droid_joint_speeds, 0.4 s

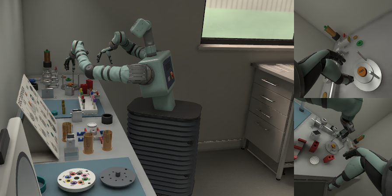R joints 88 63 -35 133 127 -141 134, 459 -152 204, 0 0 -100, 100 0 0, 81, tips 13 -10 103, 18 89 104, 3 90 105. L joints 96 11 -34 55 68 -96 55, 682 -79 139, 0 -1 -100, -92 40 -1, 47, tips 13 -10 104, 20 -69 106, 5 -69 106. Torso joints 139. Base. Camera -352 1922 713, 22 -92 -32, -97 -25 6

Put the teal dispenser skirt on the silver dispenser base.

[-0.01, 0.00, 0.01, 0.00, 0.00, 0.00, -0.01, 0.00, 0.000, 0.000, 0.000, 0.000, 0.000, 0.000, 0.000, 0.000, 0.000, -0.43, 0.54, 0.11, 1.14, 0.41, -0.80, 0.77, 0.41, 0.000, 0.000, 0.000, 0.000, 0.000, 0.000, 0.000, 0.000, 0.000, 0.000, 0.000, 0.000, 0.000]
